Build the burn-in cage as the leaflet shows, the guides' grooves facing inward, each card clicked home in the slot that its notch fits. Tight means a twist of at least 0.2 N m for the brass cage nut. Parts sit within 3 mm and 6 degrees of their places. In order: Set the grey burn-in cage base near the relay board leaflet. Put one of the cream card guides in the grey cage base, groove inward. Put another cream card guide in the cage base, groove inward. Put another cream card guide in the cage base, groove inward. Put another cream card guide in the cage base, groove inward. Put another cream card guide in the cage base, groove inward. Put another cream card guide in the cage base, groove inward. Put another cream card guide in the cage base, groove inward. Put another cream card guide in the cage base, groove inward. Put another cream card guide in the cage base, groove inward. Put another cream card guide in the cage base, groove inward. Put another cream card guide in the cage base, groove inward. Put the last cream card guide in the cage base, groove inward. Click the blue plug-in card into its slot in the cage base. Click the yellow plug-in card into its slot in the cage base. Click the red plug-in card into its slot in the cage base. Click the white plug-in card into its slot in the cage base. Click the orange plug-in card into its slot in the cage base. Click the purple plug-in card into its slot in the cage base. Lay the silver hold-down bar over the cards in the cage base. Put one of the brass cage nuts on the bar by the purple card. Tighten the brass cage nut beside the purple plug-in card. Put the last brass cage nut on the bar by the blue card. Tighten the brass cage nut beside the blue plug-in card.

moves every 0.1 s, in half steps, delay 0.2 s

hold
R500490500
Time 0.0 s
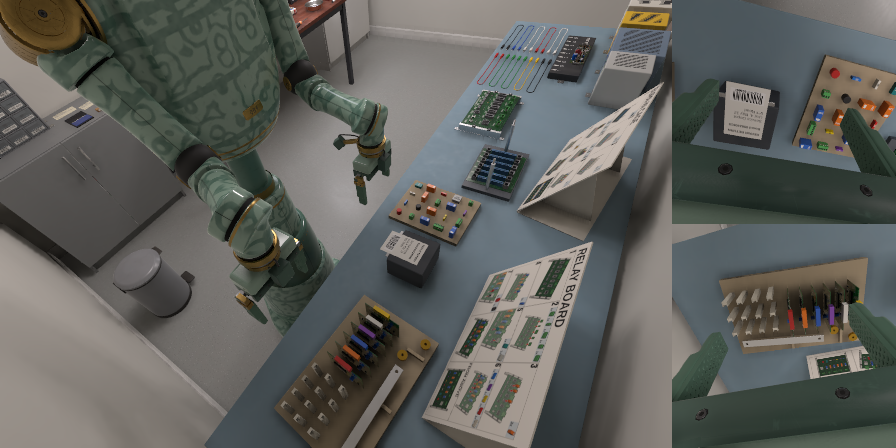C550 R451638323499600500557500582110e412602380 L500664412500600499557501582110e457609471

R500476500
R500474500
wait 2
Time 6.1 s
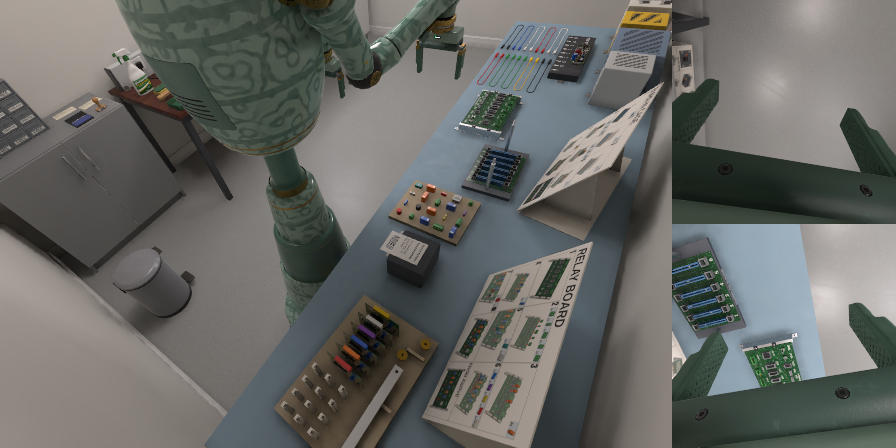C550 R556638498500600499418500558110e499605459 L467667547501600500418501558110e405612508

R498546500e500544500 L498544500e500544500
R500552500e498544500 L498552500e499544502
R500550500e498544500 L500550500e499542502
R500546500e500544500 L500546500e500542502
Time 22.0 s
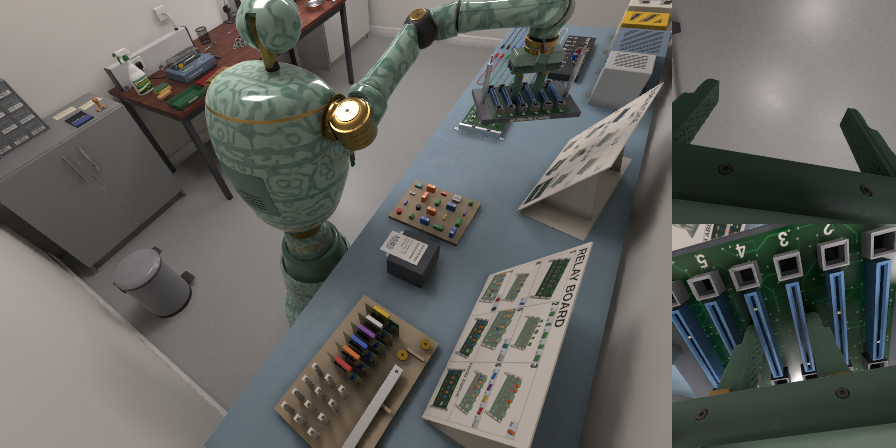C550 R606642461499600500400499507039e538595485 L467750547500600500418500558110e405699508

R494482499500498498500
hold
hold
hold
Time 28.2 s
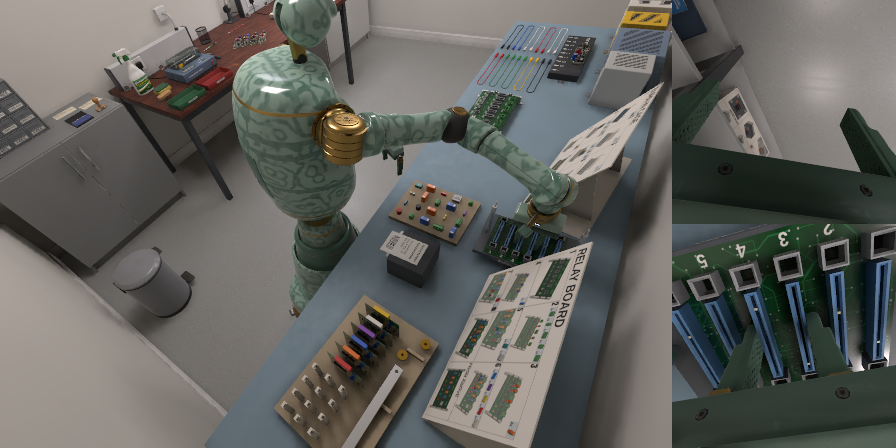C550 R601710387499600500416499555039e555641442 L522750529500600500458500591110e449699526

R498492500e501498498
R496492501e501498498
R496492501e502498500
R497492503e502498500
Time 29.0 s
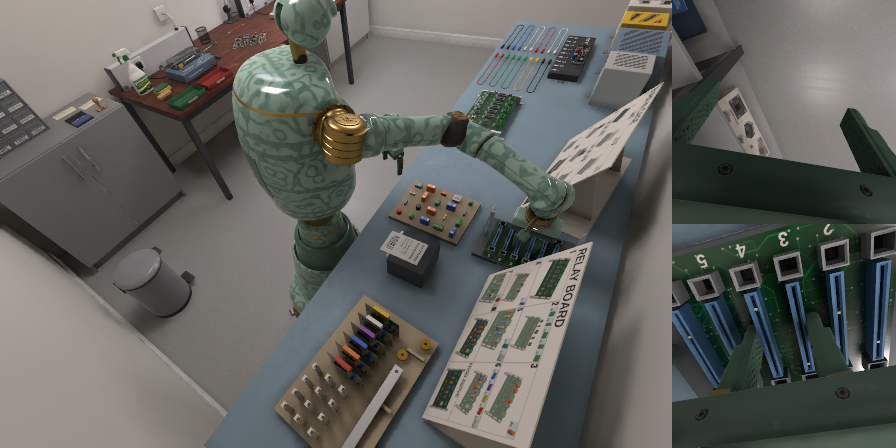C550 R601714387499600500416499555039e554644441 L522750529500600500458500591110e449699526

R496500501e501500498
R498484500
R496484501
hold
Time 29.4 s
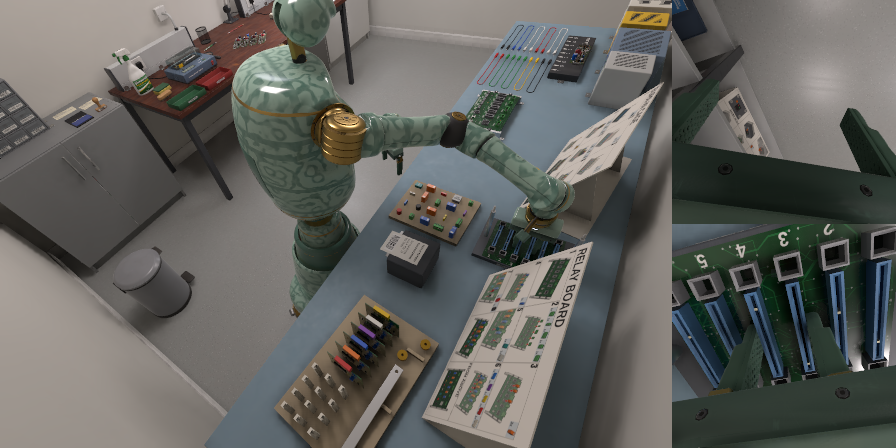C550 R601714387499600500416499555039e554644441 L522750529500600500458500591110e449698526

hold
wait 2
R496490501
R496494501
hold
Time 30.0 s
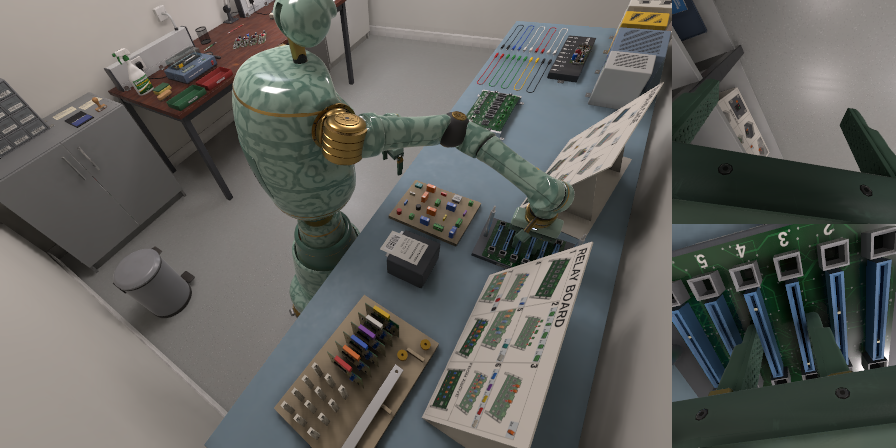C550 R601714387499600500416499555039e554644441 L522750529500600500458500591110e449698526

R496496501
hold
hold
R498484500500500500500
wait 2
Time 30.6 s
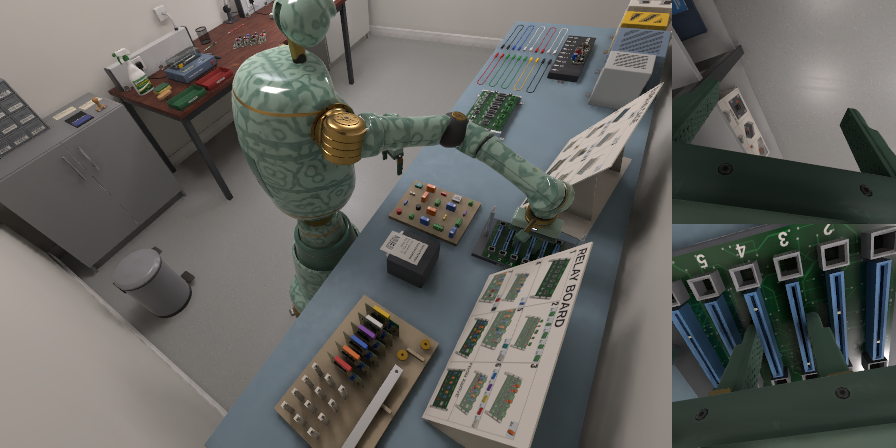C550 R601714387499600500416499555039e554644441 L522750529500600500458500591110e449699526

hold
R496482501
hold
hold
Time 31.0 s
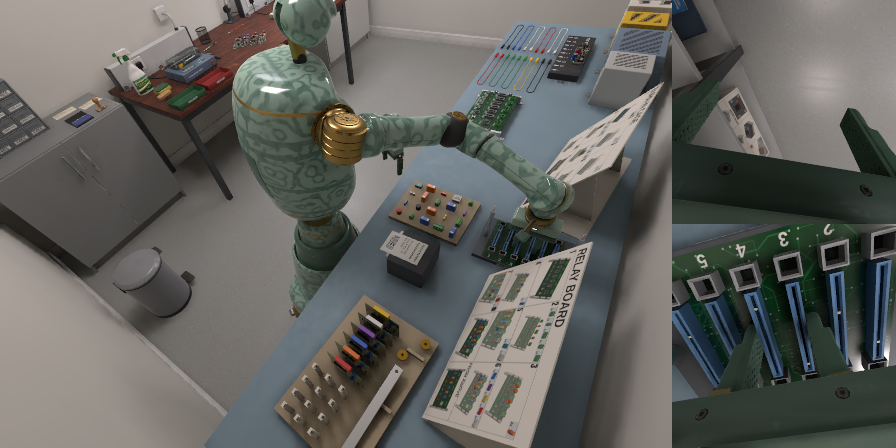C550 R601714387499600500416500555039e554644441 L522750529500600500458500591110e449699526

hold
R498496500500500500510
hold
hold
R498502500500500500500
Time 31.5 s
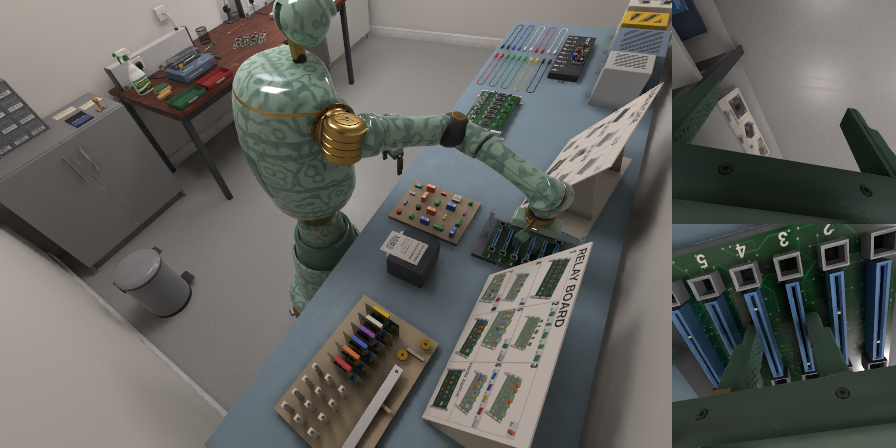C550 R601713387499600500416500555049e554644441 L522750529501600499458501591110e449698526

R498500500
R496482501
R496458501500498500500
R494430499500490500500
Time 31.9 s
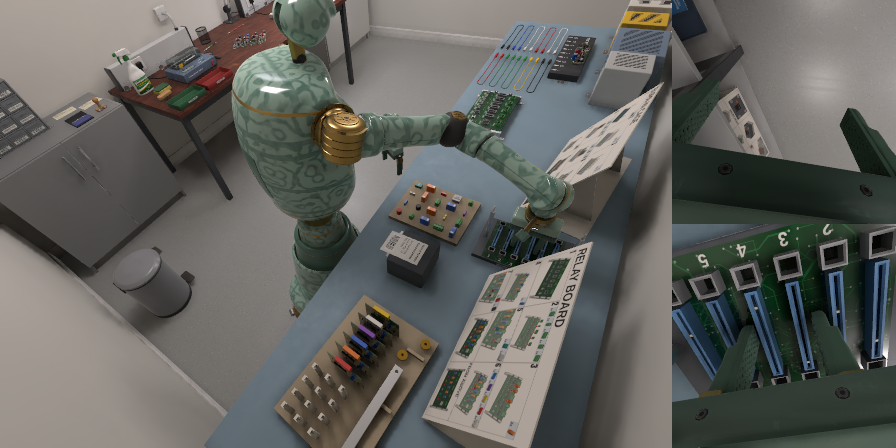C550 R600712387499600500416500555049e555643442 L522750529500600500458501591110e449698526

R488410493500482502500
R475398483500478502500
R461400472500476500473
R444412462500474500500
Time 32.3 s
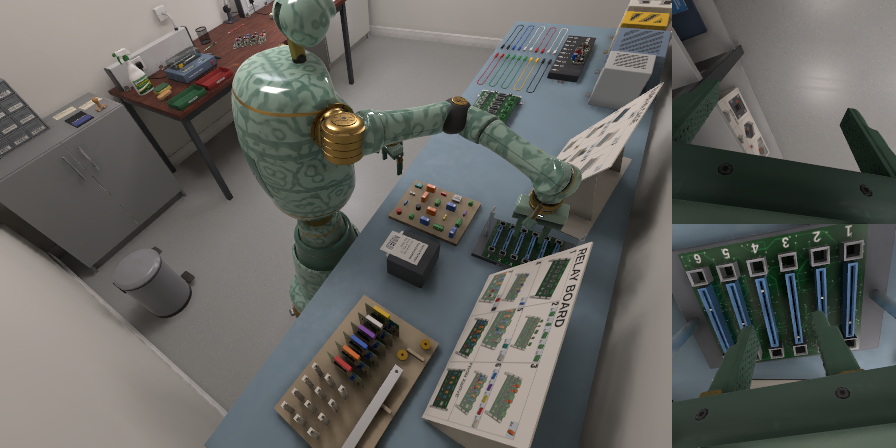C550 R598695385499600500411500545049e556632444 L522750529500600500458501591110e449698526

R431426453500472502500e504422491
R421442443500472502500e504428483
R413458436500472502500e504438474
R409472435500474502500e506448464
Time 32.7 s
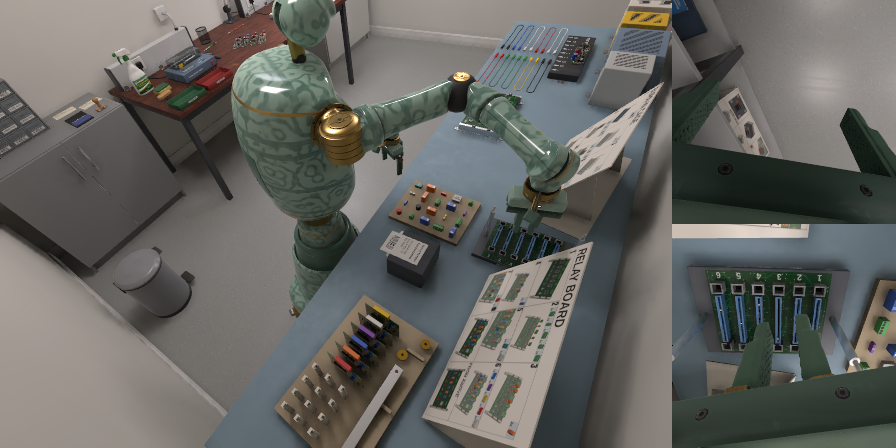C550 R584679376500600499404500526022e557616443 L522750529500600500458501591110e449698526

R406482434500474500500
R406492434500472500500
R406498434499472502500
R406502432499474502500
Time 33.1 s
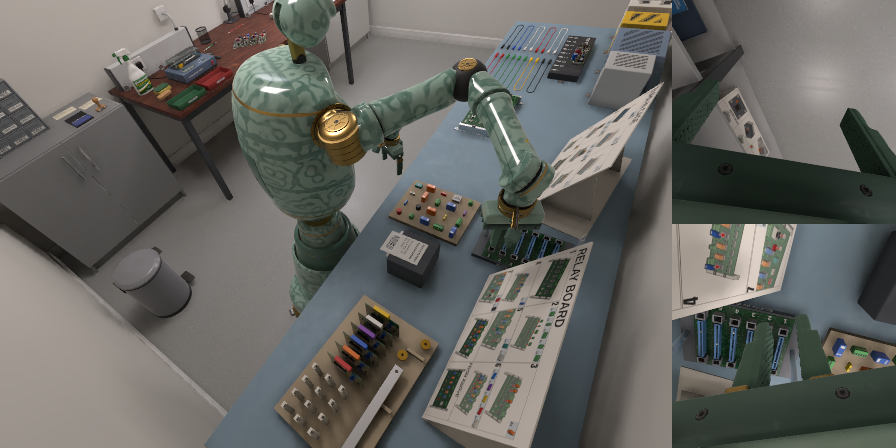C550 R563674360500600500400500504022e558605433 L522750529500600499458501591110e449699526

R404504432498474500500
R404504434500474500500
R406502434500474500500
R406502434498474500500
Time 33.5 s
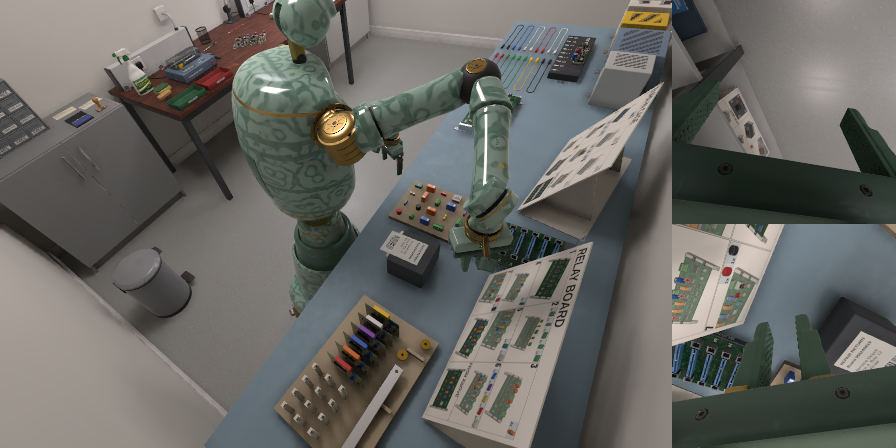C550 R545675348500600500401500487022e558599417 L522750529500600499458501591110e449699526

R406504434499474502500
R408504433499472502500
R408506433498472500500
R408506433500474500500
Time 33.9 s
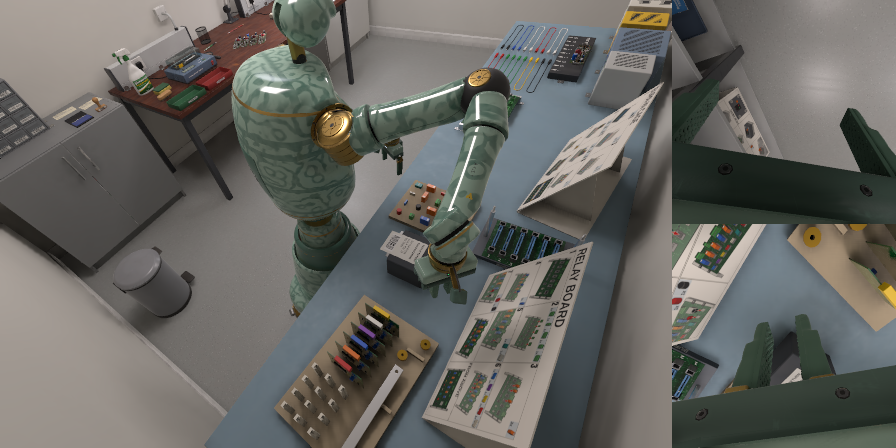C550 R525676334500600500405500468022e554594395 L522750529500600499458501591110e449699526

R406506434500474500500
R408506433498474500500
R409508435498474500500
R408508433498474500500
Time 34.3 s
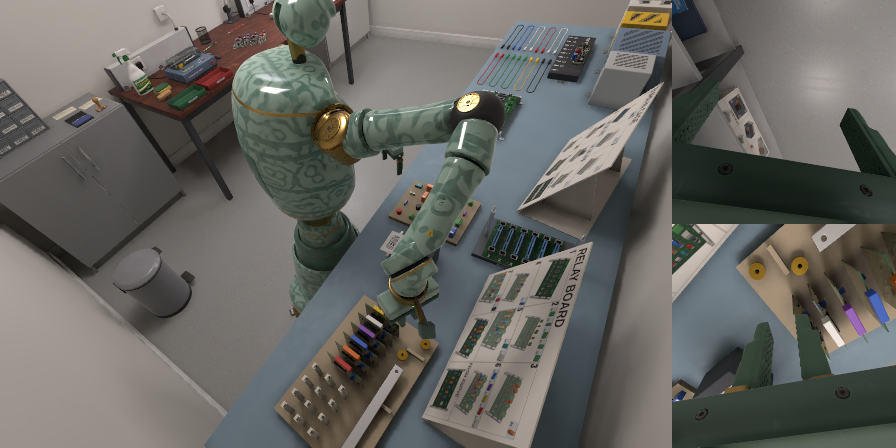C550 R503678318500600500415500448022e544594374 L522750529500600499458501591110e449699526

R408510433498472500500
R408514433498472500500
R410516435498474500500
R423520442498478500500
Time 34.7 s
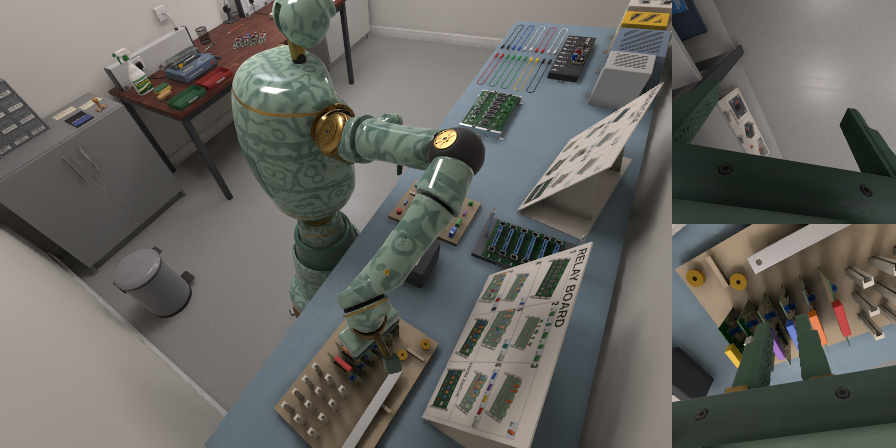C550 R486680307500600501426500433022e531600357 L522750529500600499458501591110e449699526

R437522453498482499500
R459522467498488499500
R477520481498494500500
R491510490
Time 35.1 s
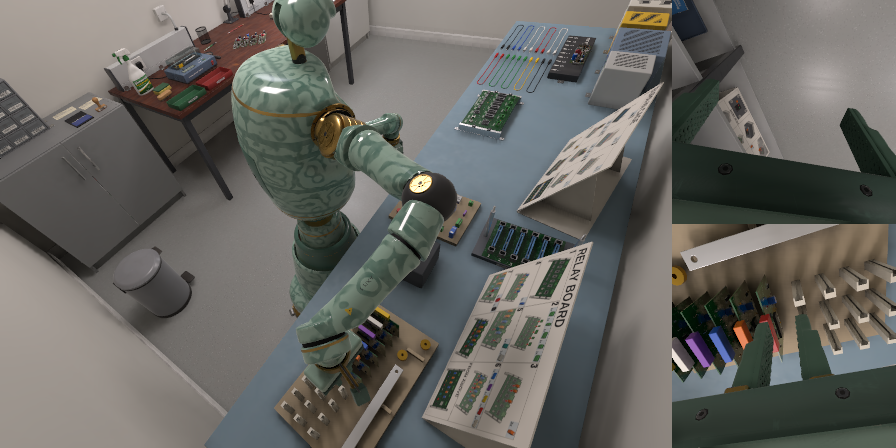C550 R472685297500600501435501424022e520611347 L522750529500600500458501591110e449699526

hold
hold
hold
hold
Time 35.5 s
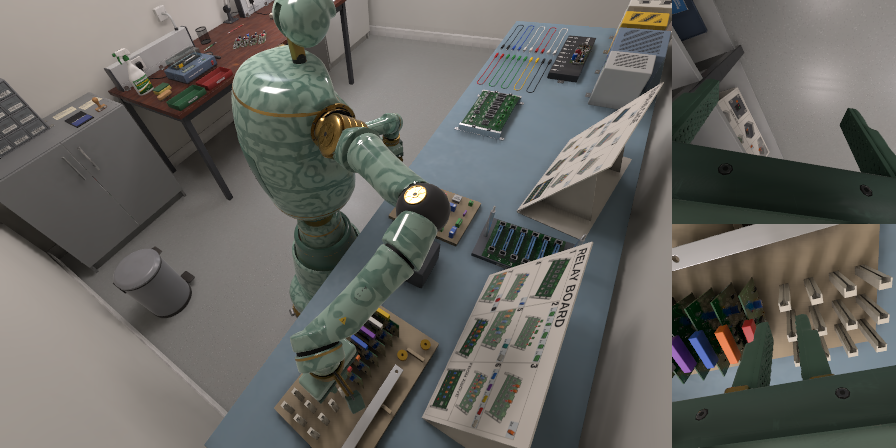C550 R471687296500600500436500423022e519613346 L522750529500600500458501591110e449699526

R500500500
R502500500
R504502499
R503502497
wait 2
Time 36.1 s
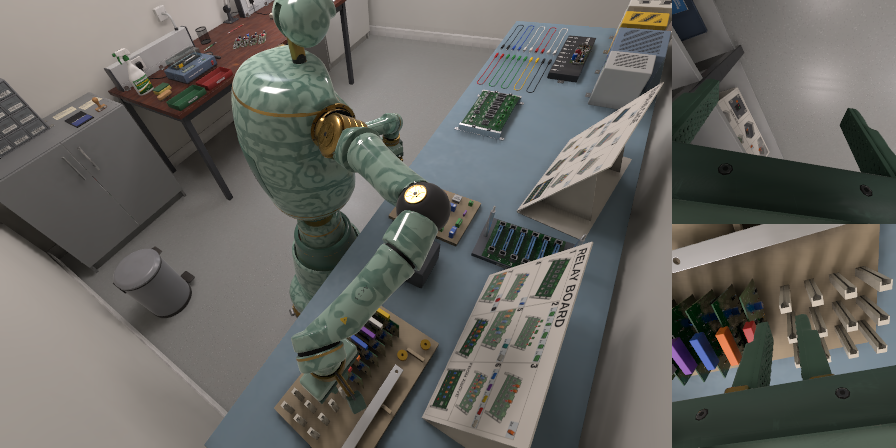C550 R471687295500600500436500423022e519613347 L522750529500600500458501591110e449699526

hold
R500514500
R500532498500498500500
R498540499
R498540499
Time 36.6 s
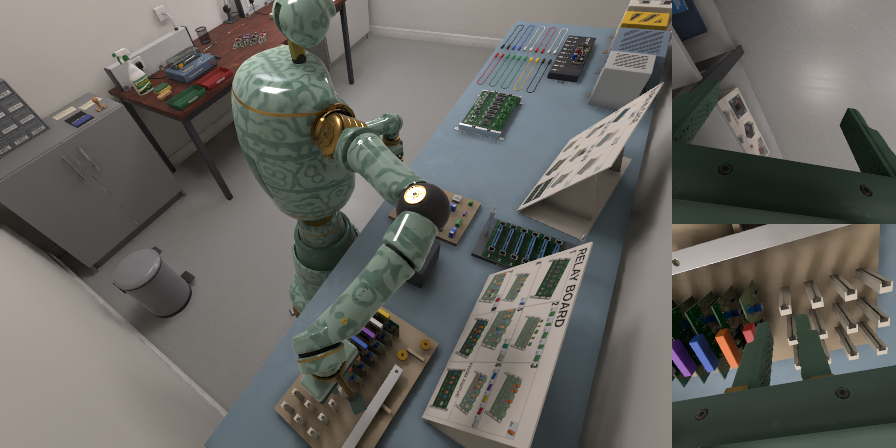C550 R471690295500600500436500423022e518614346 L522750529500600500458501591110e449699526

R498538500
R498536500
R500528500
R500518500
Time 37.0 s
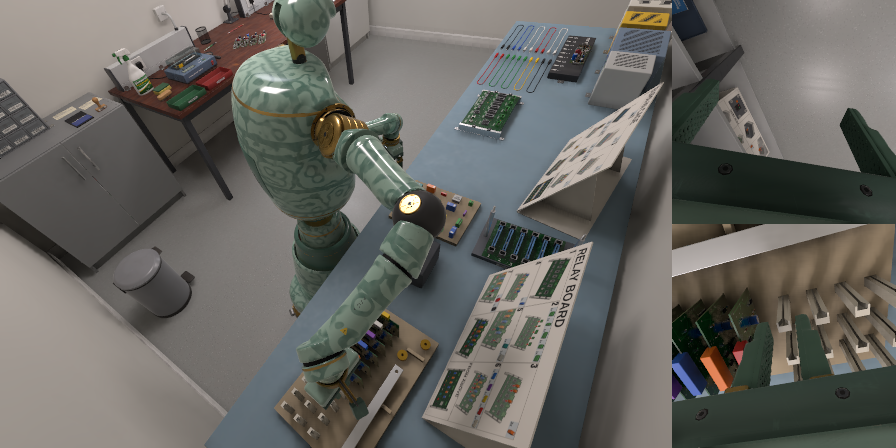C550 R471698295500600500437500423022e517617345 L522750529500600500458501591110e449699526

hold
hold
R500500500
R500500500500500500486
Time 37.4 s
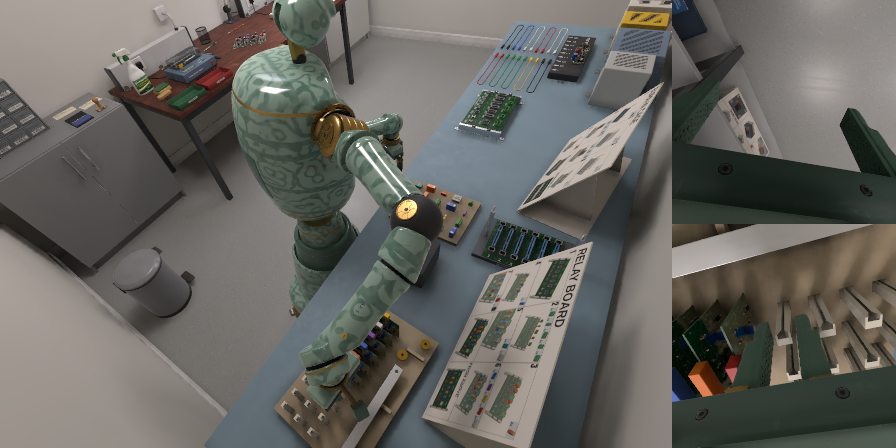C550 R471701295500600500437500423022e516618345 L522750529500600500458501591110e449699526

hold
hold
R498498500500500500495
hold
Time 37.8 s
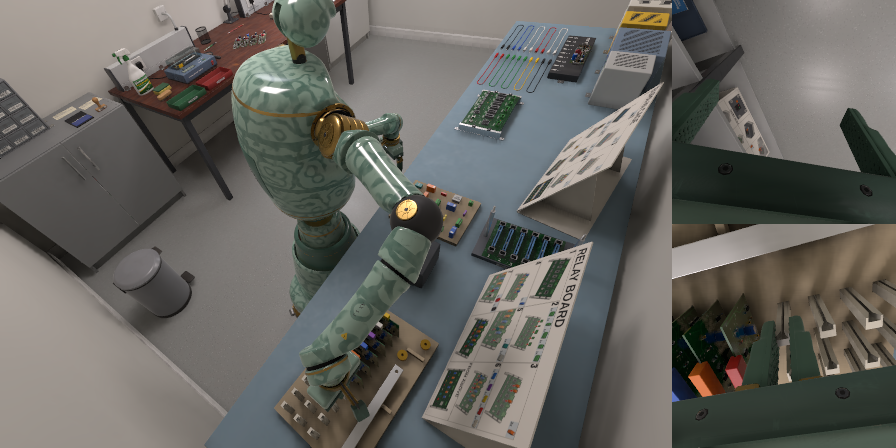C550 R471701295500600500437500423011e516618345 L522750529500600500458501591110e449699526

hold
R500500500
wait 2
R500480500
R500454502
R505422505500508500500
R514402509500514500500
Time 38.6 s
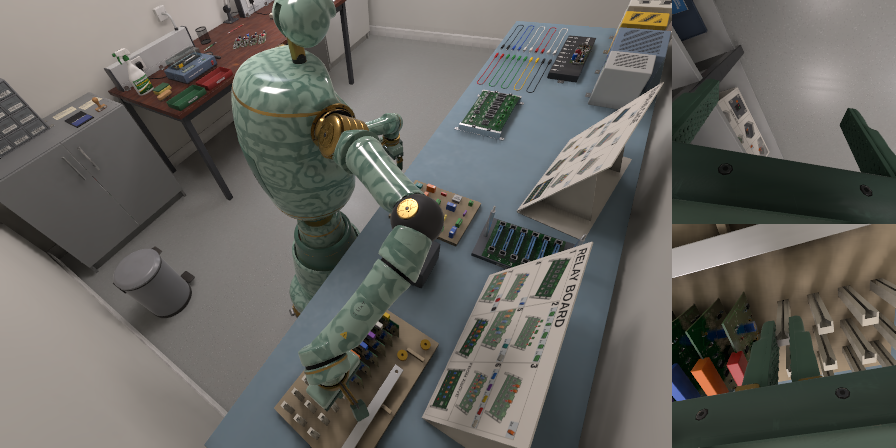C550 R471697295500600500437500423011e517616345 L522750529500600500458501591110e449699526

R534400521500520500500
R551410533502522500500
R568426543502522500500
R579442549502522500500
